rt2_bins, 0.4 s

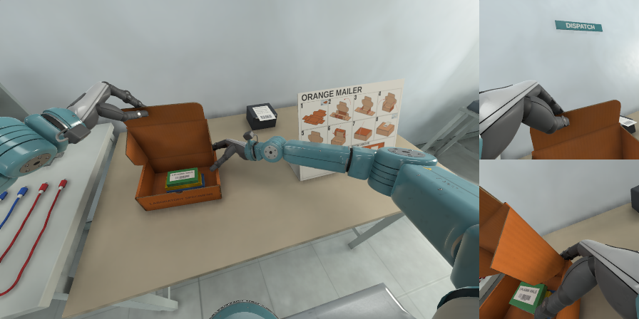R 585 -24 83, -9 93 -37, 98 1 -22, 96, tips 15 -13 123, 21 106 124, 4 106 125. L 593 120 288, 43 -66 -61, -82 -1 -57, 0, tips 15 -37 124, 17 -50 125, 5 -50 124. Base. Head -14 47. Camera 164 -20 514, 66 -17 -73, -25 -97 0

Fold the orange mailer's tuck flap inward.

0 128 128 128 128 128 128 0 128 128 128 128 128 128 128 128 128 116 127 117 129 69 127 255 128 128 128 127 126 129 128 128 128 128 128 128 128 128
